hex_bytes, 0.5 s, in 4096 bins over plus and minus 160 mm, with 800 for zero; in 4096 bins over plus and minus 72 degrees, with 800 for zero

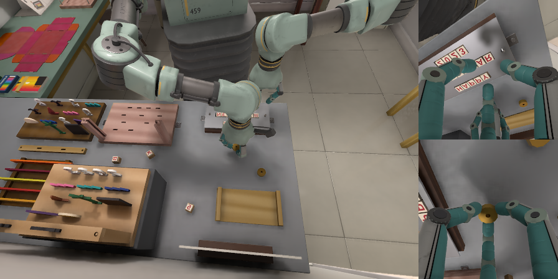R 51 593 302, 0 100 0, -68 0 -73, 22, tips 0 -19 146, 16 10 146, -16 9 146. L 139 531 445, 0 100 0, 100 0 -8, 39, tips 0 27 147, 24 -13 147, -23 -14 147. Base. Camera 640, -6 87 49, 100 7 0

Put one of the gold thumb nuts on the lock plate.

4938D56E38007FD487F39800800800800800800800800800800800800800800800BB4800800800800800800800800800800800800
